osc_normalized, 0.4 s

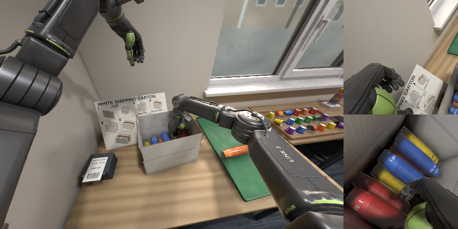R 562 -99 108, 10 -50 -86, -19 84 -51, 59, tips 15 10 124, 21 83 125, 4 84 125, -12 84 122, -28 86 109. L 619 94 503, -5 1 -100, -93 35 5, 46, tips 15 -16 124, 21 -77 125, 4 -77 125, -13 -78 122, -27 -80 109. Base. Head -5 38. Camera 111 -7 617, 79 -6 -62, -8 -100 0

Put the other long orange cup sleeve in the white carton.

[0.002, -0.005, 0.533, 0.000, 0.000, 0.000, -0.22, 0.000, 0.000, 0.000, 0.000, 0.000, 0.000, 0.000, 0.000, 0.000, 0.000, 0.000, 0.000, 0.000, 0.000, 0.000, 0.000, 0.000, 0.000, 0.000, 0.000, 0.000, 0.04, 0.000, 0.000, 0.000, 0.000, 0.000, 0.000, 0.000, 0.000, 0.000, 0.000, 0.000, 0.000, 0.000, 0.000, 0.000, 0.000, 0.000, 0.000, 0.000, 0.000]
